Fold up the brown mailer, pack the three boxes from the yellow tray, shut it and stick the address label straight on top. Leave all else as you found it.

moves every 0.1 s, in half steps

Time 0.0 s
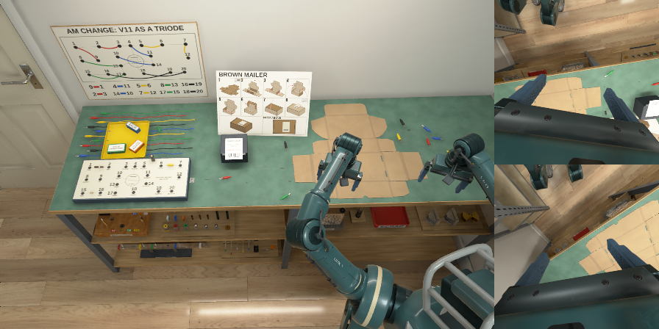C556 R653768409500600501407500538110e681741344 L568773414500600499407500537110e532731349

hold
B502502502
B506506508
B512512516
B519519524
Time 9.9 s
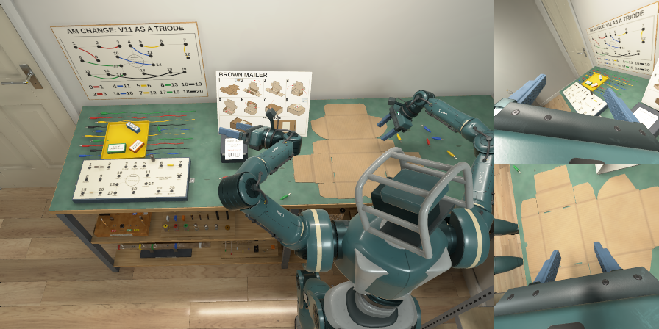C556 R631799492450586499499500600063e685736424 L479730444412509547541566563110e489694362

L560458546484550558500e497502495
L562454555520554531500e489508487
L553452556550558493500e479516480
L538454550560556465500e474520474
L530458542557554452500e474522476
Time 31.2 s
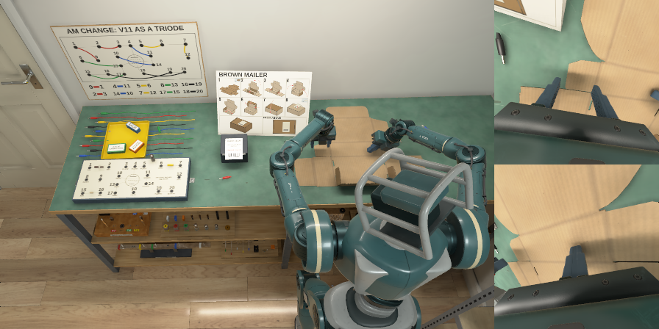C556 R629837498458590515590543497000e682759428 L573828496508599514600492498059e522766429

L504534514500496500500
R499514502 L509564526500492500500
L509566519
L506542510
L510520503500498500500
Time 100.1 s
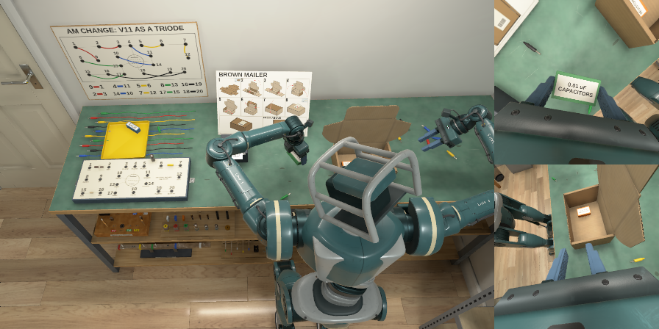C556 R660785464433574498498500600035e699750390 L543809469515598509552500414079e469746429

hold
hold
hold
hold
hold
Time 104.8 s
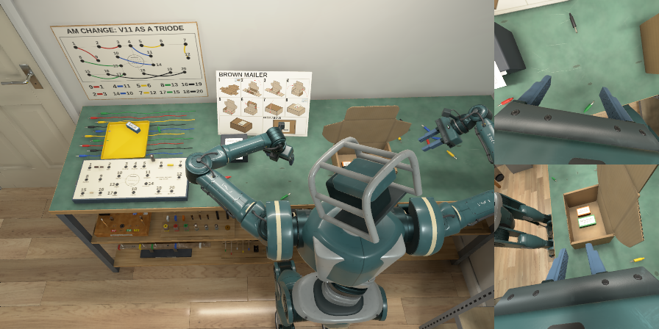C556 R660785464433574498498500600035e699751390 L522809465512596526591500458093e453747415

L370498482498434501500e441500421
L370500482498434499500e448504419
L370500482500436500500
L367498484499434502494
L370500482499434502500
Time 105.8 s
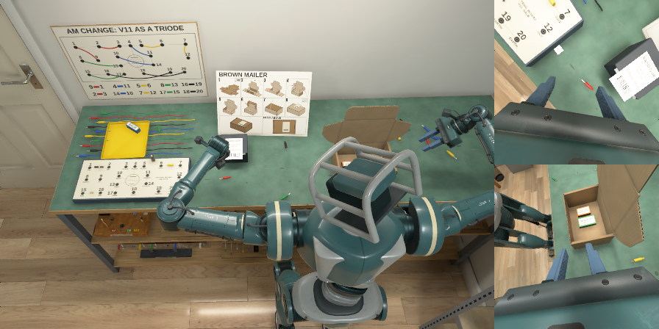C556 R660785464433574498498500600035e699751390 L452808456477595522571501570073e434754376

L368500482503436505500
L370500482503436505476
L372498483503436505500
L374498483505438505489
L396498485503450505500
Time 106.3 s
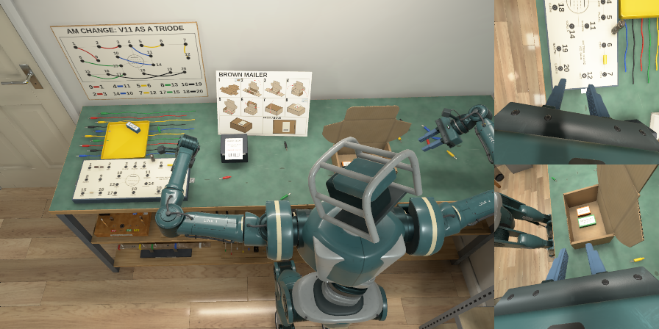C556 R660785464433574498498500600035e699751390 L419808451465593507521500598040e434755372

L426500490501464504500
L463498498501482502500
L487498501501494502500
hold
L502500501
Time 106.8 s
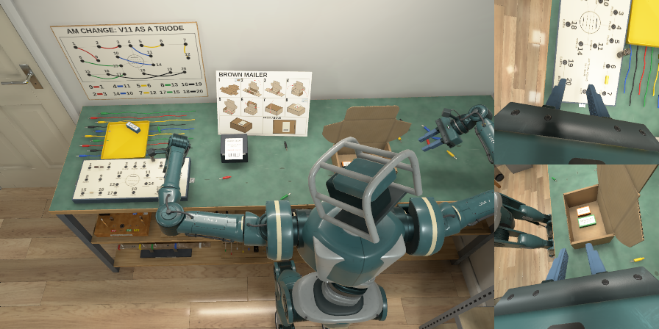C556 R660785464433574498498500600035e699751390 L411808451463593504509500600040e434755373

hold
hold
B500501500
B499503498
B498506496
B498509494
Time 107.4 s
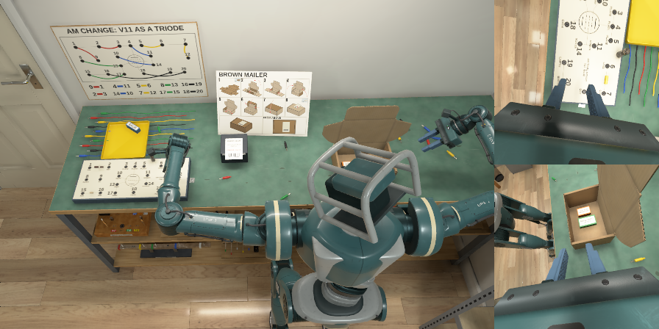C556 R660785463433574499498500600035e698751389 L411808451462593504510500600040e433755374

B497512493
B496514491
B495517489
B495520487
B494523485
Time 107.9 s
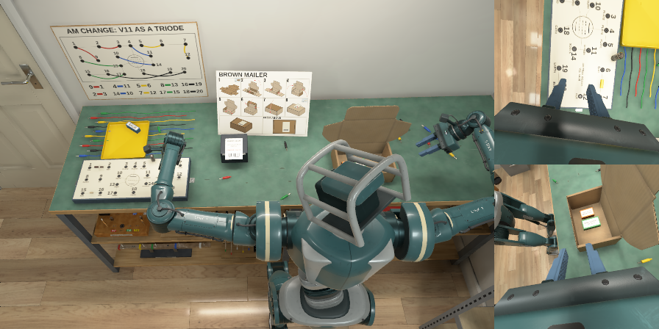C556 R655785457433574501502500600035e691751382 L407808454463593505514500599040e425755376

B494526484
B493528482
B493530481
B492532480
B492533479
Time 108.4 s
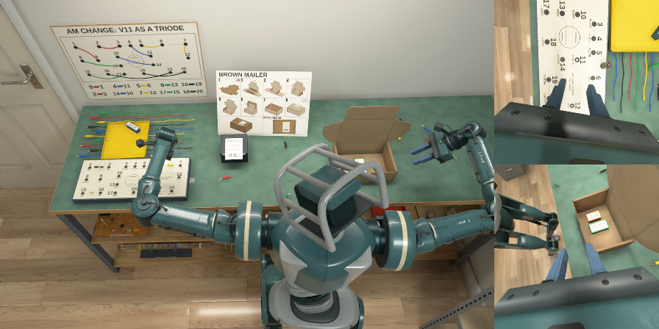C556 R648785449433574505508500600035e678751370 L400808461463593507519500598040e412755382

B491535477
B491537476
B490538475
B490539475
B490540475
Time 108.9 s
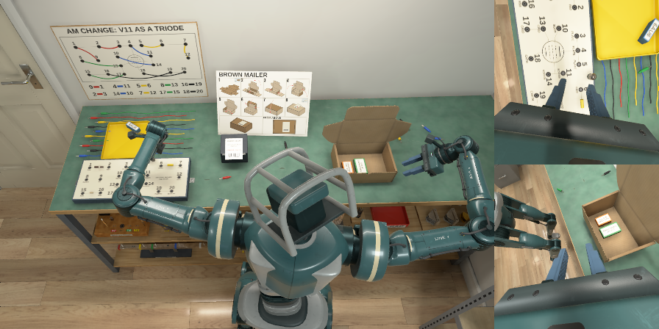C556 R637785436434574511517500599035e659751355 L390808470464593511528500596040e396755391

B491540475
B490540474
B490541474
B490541474
B490540474
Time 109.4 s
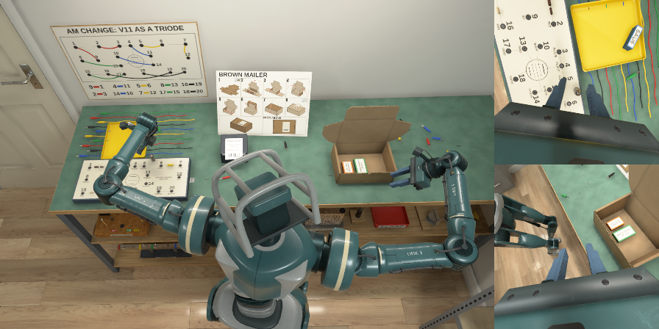C556 R621785423435574518527500596035e637751341 L380808482465593514538500593040e378755402

B490540474
B491539475
B491538476
B491536477
B491535478
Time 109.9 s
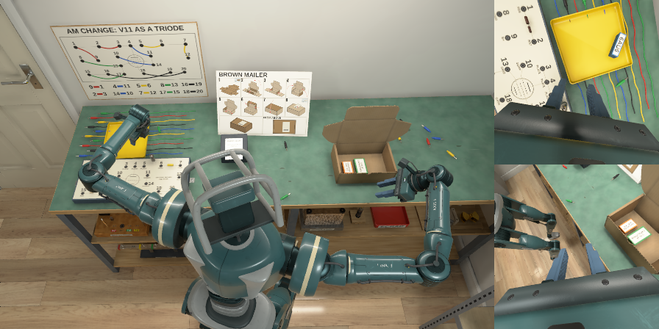C556 R607785413437574524535500593035e615751330 L372808494467593517546500589040e363755414

B492533479
B492531480
B492529481
B493527482
B494525484
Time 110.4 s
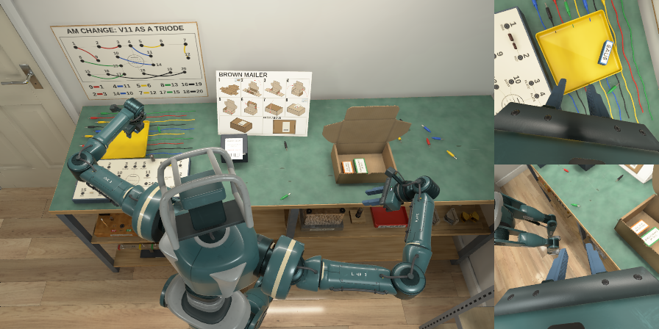C556 R595785406439574528542500591035e597751322 L366808504468593520553500585040e352755425

B495523486
B495520488
B495517489
B496513491
B497510493
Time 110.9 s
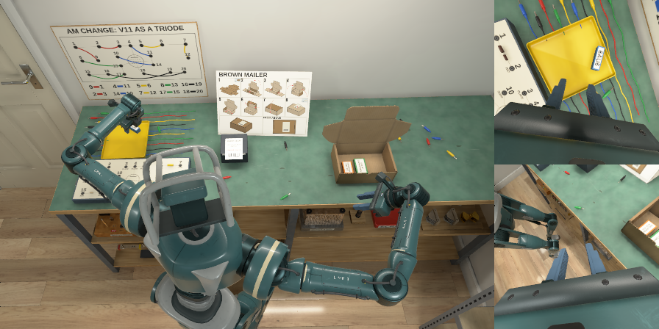C556 R587785402441574531546500589035e586751318 L363808510469593521556500583040e345755432

B498508495
B499505497
hold
hold
hold
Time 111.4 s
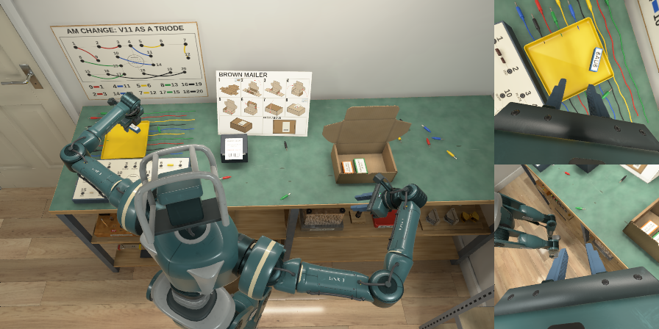C556 R586785401441574531547500588035e583751318 L363808512469593522557500582040e344755433

hold
hold
L491532533
L482564565
L480578580500502500500
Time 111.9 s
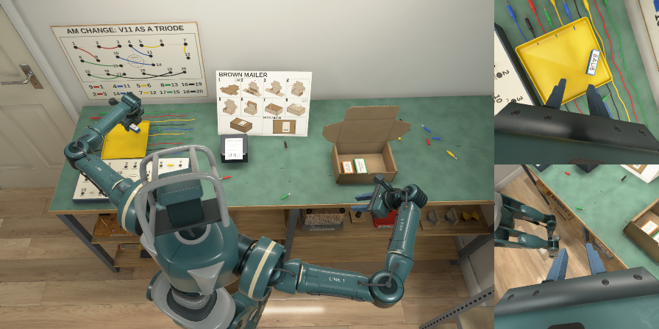C556 R586785401441574531547500588035e583751318 L361814518469593521557500582040e348755438

L478576577
L481566561
L484556543
L486548529
L484544520
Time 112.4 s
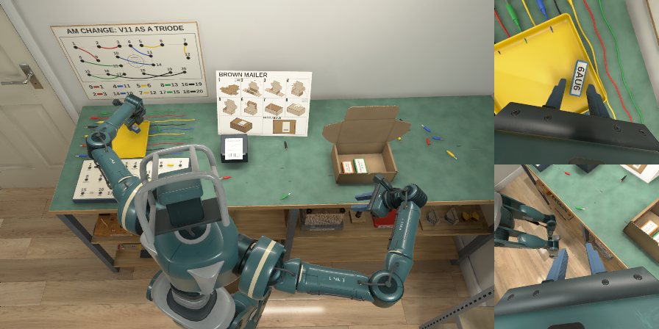C556 R585785401441574531547500588035e583751318 L356831532470593521558500582040e360760449

L486536513
L492526508500502500478
L497514503
hold
hold
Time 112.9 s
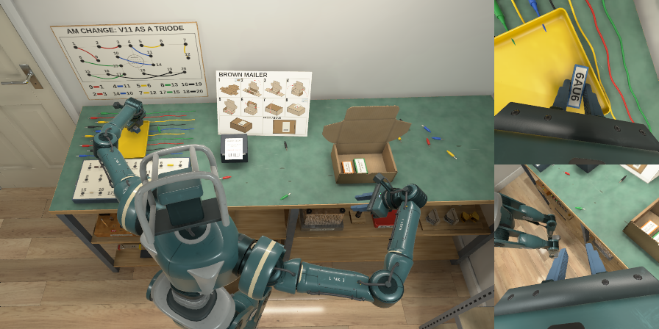C556 R586785401441574531547500588035e583751318 L354837534470593522558500581023e363763451

hold
L500498500
R493500502 L500488500500498500493
R461502520 L502454499500498500504
R425504539 L510420494500502500500
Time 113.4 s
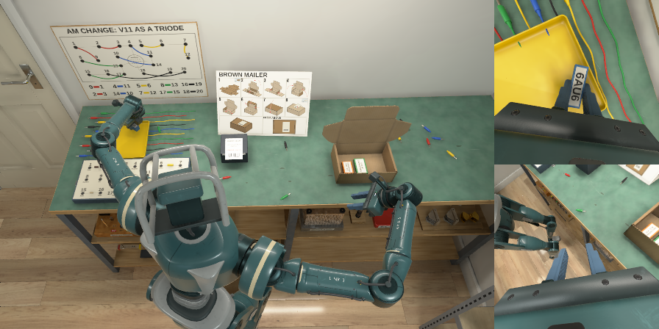C556 R580786404441574531547500588035e583751318 L355831534470593522558500582022e362761451

R405504548 L532402482498516499500
R408502547 L556404470496528499500
R425502539 L578420458494532498500
R446502529 L593442449494532500500
R471502515 L598468448492538500500e486488484
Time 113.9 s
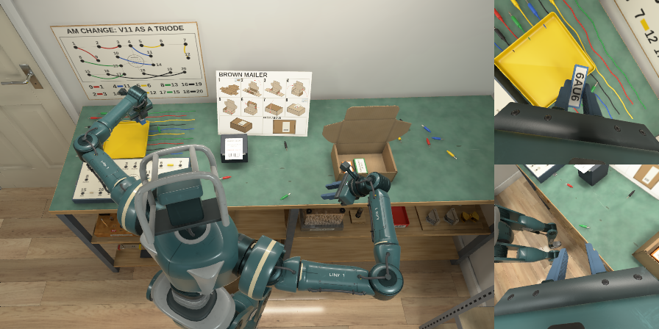C556 R560786414441574531547500588035e584750322 L373810524476594526577502564022e353755443

R488500505 L598488448492546498500e491488489
L602500446490548497500e493496494
L612502440492544498500e503500503
L621502438492542498500
L619502438492542498500
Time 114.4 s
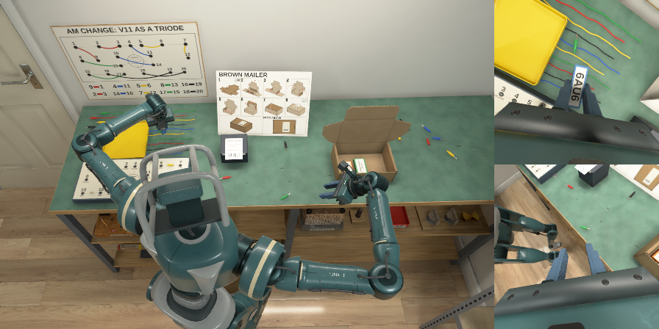C556 R560786414441574531547500588035e584750323 L401809509488596527596504528022e352753442

L618502435492544498500
L617502437492542498500
L619500438492542498500e539488532
Re499492502 L617500437492542498500
L617498437492542498500
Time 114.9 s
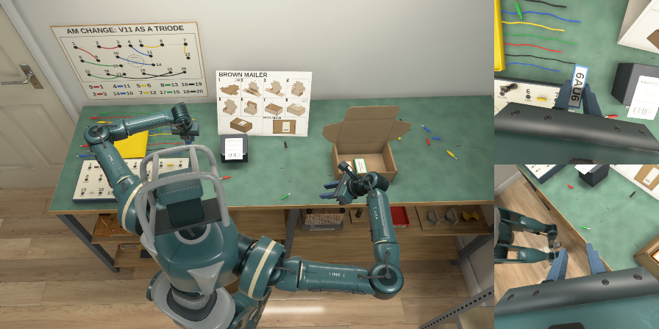C556 R560786414441574531547500588035e584750323 L432809492499597523599503489022e361751450

L617500437492542498500
L617502437492542498500
L612500440494540498500
L593500451497532497500
L567500463497524497500
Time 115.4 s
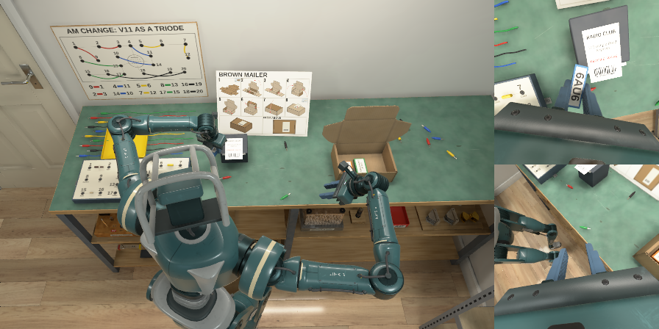C556 R560786414441574531547500588035e584749323 L460809477507598517590501456022e380750460

R500500500 L535500481497514497500
L512500495
hold
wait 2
B500499501
B501496502
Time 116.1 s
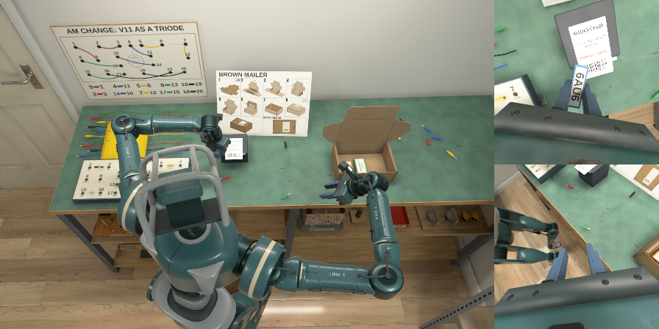C556 R560786414441574531547500588035e584749323 L463809476509598515588499453022e383750461

B502494503
B503491504
B503489505
B504486507
B504484508
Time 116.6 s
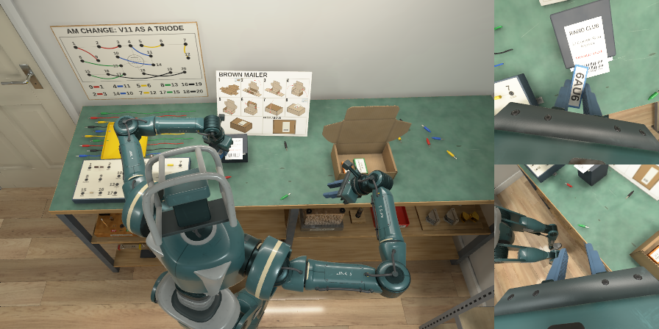C556 R563786415440574531546500589035e590749324 L465809475509598515589500454022e386750459

B505482509
B506480510
B506477512
B507475513
B508473514
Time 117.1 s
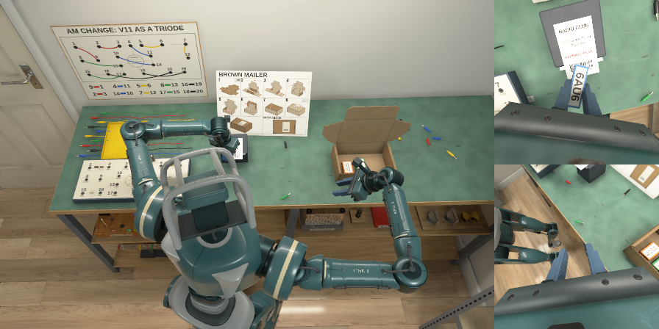C556 R572786417439574528542500591035e602749327 L471809473508598516590500457022e393750453

B508472514
B508470515
B509468516
B510467518
B510465518
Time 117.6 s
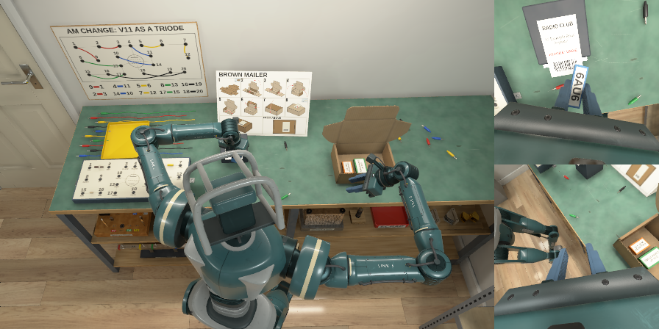C556 R585786421438574524537500593035e620749333 L481809470507598516593500463022e404750447

B510464519
B511463519
B511462519
B511461520
B512460520
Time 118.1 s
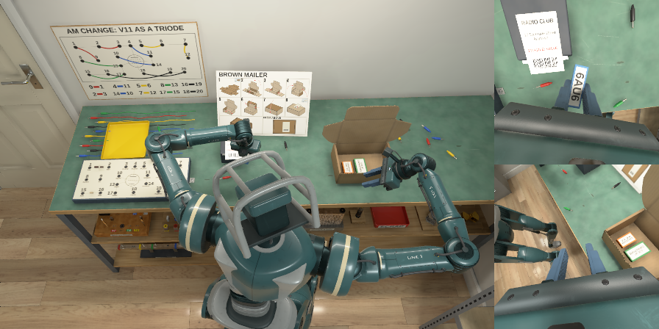C556 R599786426436574520531500595035e641749341 L492809469506598517595500469022e417750439

B512459521
B512459521
B512459521
B512460520
B512460521
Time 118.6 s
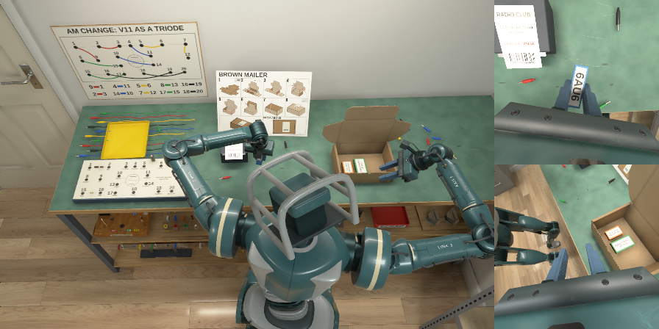C556 R616786433435574515522500597035e663749351 L506809467504598517597500477022e433750432

B512459521
B511459521
B511461520
B511461520
B511462519
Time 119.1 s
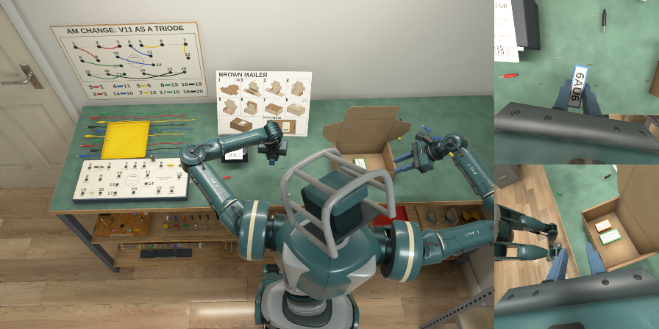C556 R631786441434574510515500599035e684749363 L519809466503598517599500485022e448750426

B511463519
B511464518
B510466518
B509467517
B509469516
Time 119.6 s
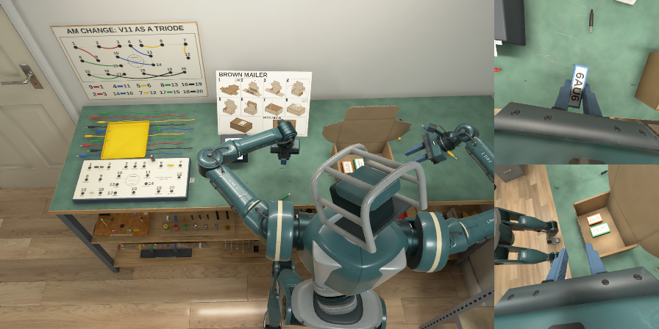C556 R644786450433574505508500600035e702749375 L530809467502598518600500492022e462750422

B508470515
B508472514
B507474513
B507476512
B506478512
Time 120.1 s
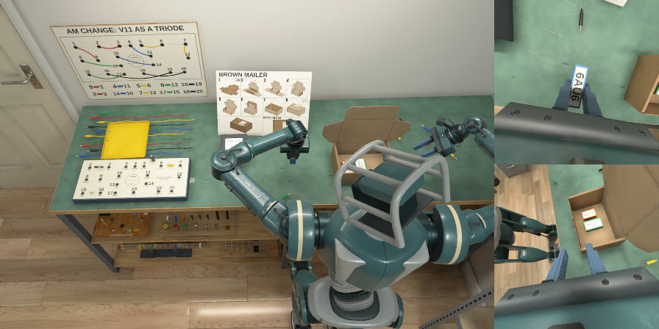C556 R653786456433574502503500600035e715749385 L539809468501598518600500497022e474750419

B506480511
B505482509
B504484507
B503487506
B503490506
